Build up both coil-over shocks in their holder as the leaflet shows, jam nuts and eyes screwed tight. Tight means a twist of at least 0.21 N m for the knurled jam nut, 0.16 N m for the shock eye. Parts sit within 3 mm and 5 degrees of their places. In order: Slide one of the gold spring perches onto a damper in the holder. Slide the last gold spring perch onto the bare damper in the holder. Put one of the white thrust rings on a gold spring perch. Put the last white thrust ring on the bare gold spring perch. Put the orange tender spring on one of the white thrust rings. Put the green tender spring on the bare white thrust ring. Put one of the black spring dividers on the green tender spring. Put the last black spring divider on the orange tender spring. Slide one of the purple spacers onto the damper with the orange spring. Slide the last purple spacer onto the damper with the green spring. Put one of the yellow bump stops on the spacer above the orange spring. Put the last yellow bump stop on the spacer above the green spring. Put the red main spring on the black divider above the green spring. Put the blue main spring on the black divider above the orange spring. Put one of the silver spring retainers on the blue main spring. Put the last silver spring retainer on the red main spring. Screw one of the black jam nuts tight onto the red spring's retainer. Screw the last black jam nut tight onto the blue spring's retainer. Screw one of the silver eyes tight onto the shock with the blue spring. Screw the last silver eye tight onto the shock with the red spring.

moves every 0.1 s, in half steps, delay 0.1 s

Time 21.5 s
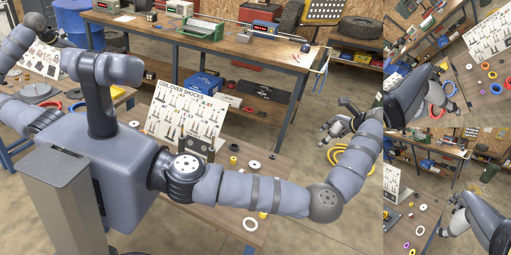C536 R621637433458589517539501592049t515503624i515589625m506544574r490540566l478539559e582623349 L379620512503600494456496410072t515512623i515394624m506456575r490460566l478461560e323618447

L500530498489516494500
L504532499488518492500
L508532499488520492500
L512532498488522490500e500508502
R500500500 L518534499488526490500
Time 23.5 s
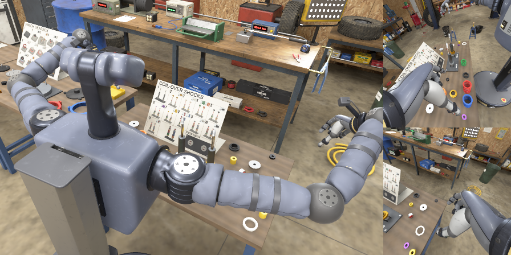C536 R621637433458589517539501592049t515503624i515589625m506544574r490540566l478539559e582622349 L412637509497592462401501512072t515512623i515394624m506456575r490460566l478461560e346622475

L520484500504522497500e523462516
L516482501504518499500e523462514
L513482502504516499500e520464511
L510482500504514499500e515466505
L506484501504512501500e515468505
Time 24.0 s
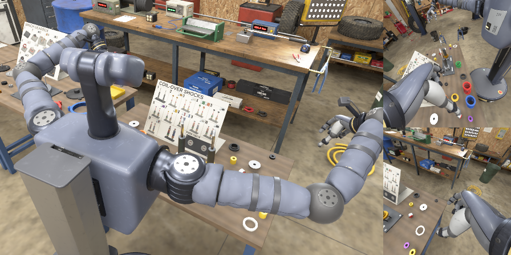C536 R621637434458589517539501592049t515503624i515589625m506544574r490540566l478539559e582622349 L417633509491594466404502529072t515512623i515394624m506456575r490460566l478461560e351612478

L502486502504510501500e510470500
L502486502502508500500e510472500
L502488502502506500500e508480501
L502492502502504502500e506488501
Le504494501
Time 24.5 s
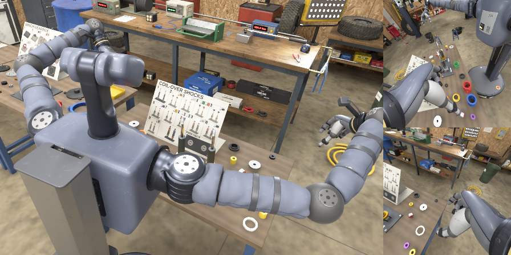C536 R621637433458589517539501592049t515503624i515589625m506544574r490540566l478539559e582622349 L417630510489594469407500536072t515512623i515394624m506456575r490460566l478461560e353607478

L500498500500502500500
hold
hold
hold
L502512500t500493502i500507502
L508524499t500488502i500511502
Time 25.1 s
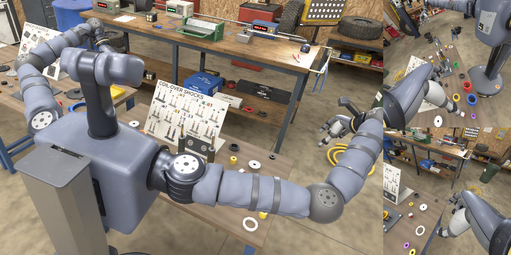C536 R621637433458589517539501592049t515503624i515589625m506544574r490540566l478539559e582622349 L417629510488595470407500537071t515512623i515395624m506456575r490460566l478461560e354606479

L514540500500502500500t500489501i500512501
L518554501500506500500t500492500i500504500e508512509
L522572498498512500500t500499499i500503499e512516512
L524586498496518501500i499500500e522524518
L522596498496522503500t500493501i500509501m500500499r500500499l501500499e531532525
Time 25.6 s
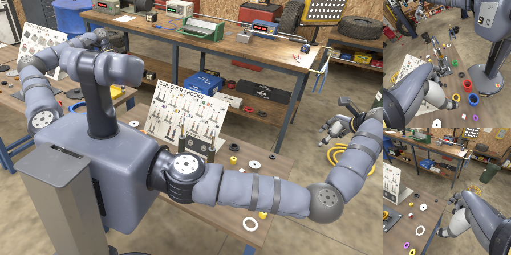C536 R621637434458589517539501592049t515503624i515589625m506544574r490540566l478539559e582622349 L421642509486594469409500542052t515499625i515407625m506456575r490460566l478461560e355609480

L522600500496526503500t500499500i500501500m500501500e537530524
L520604498496528503500t500492500i501508500m500500499
L518604499494530503500t500487500i501512500m500500497r500500497l500500497
L516602499495532505500t500502500i500497500m500500501r500500501l500500501
L516602497497532505500m500500501l500500501e559540524
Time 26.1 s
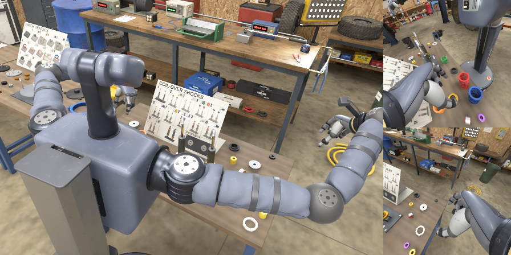C536 R621637433458589517539501592049t515503624i515589625m506544574r490540566l478539559e582622349 L427670509476592470422500563038t515490625i516418626m506456573r490460565l479461558e366619488

L516604497497530505500e560536518
L518602499497528505500
L518598499499524504500
L516592497498520502500
L512578498500514502500
